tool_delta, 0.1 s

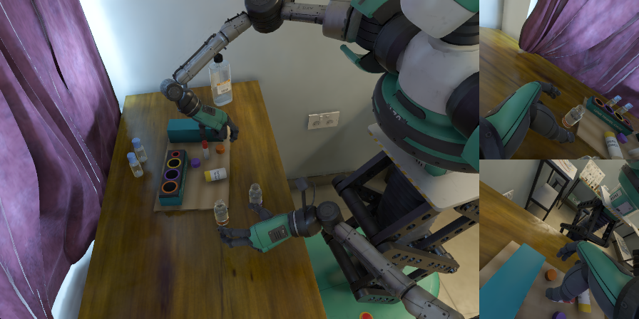R -108 686 768, 0 100 2, 100 0 0, 70, tips 15 4 124, 24 89 125, 6 89 125, -10 40 66, -21 39 59. L -44 676 455, -64 43 63, 70 0 71, 85, tips 15 3 125, 24 -97 125, 6 -97 125, -10 -40 66, -21 -39 60. Base. Camera 1508, -4 72 70, 100 6 0

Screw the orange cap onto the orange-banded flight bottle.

R497500509500500500494t500505500i500495500m500495500r500500500l500500500 L499501511500500500495t500497500i500505500m500505500r500500500l500500501 B500500500
